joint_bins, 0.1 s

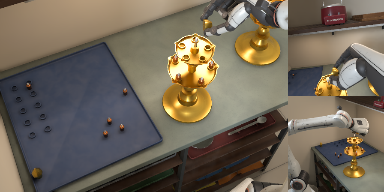R joints 44 -23 105 29 74 -30, 502 -126 373, 43 53 -73, 85 -52 13, 17, tips 21 40 177, 21 92 178, 9 64 88, -14 61 79, -31 60 72. Torso joints 283. Base. Camera -40 506 1182, 46 -34 -82, -60 -80 -1

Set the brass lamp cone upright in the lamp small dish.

121 129 122 114 128 129 4 128 128 128 128 128 128 128 128 128 128 128 128 128 128 128 128 128 128 128
